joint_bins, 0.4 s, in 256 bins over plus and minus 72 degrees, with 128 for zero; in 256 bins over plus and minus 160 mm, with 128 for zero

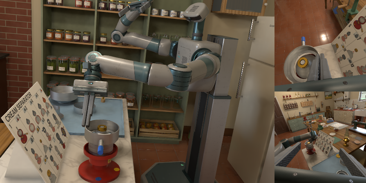R joints 94 30 -23 130 -94 91 61, 464 -52 597, 55 77 -33, 73 -63 -27, 128. L joints 88 49 -83 74 -134 101 94, 735 599 195, 14 64 -76, 97 -24 -2, 3. Torso joints 642. Base. Camera 801 1526 601, -25 -93 -28, -97 23 9

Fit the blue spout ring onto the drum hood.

128 128 128 128 128 128 128 255 126 128 128 128 128 127 129 0 128 128 128 128
